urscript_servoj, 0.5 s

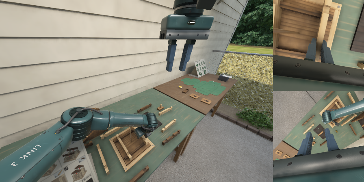R joints 148 34 -111 90 -43 104 -127, 383 -164 527, 0 0 -100, 0 100 0, 32. L joints 80 -10 -110 66 -113 77 115, 488 -77 64, 33 19 -93, 50 -87 0, 13. Torso joints 497. Base. Head -7 30. Camera 119 -11 601, 86 -10 -49, -12 -99 0
servoj([2.5795, 0.5888, -1.9373, 1.5657, -0.7581, 1.8224, -2.2148]) # right
rq_move(181) # right
servoj([1.4016, -0.1798, -1.9279, 1.1604, -1.9720, 1.3496, 2.0081]) # left
rq_move(225) # left
set_torso([0.497])
set_base([0.000, 0.000, 0.0000])
set_head([-0.1188, 0.5178])

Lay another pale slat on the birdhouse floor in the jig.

servoj([1.3786, -0.1928, -1.9394, 1.1282, -1.9827, 1.3328, 2.0025]) # left
rq_move(255) # left
set_base([0.000, 0.000, -0.0002])
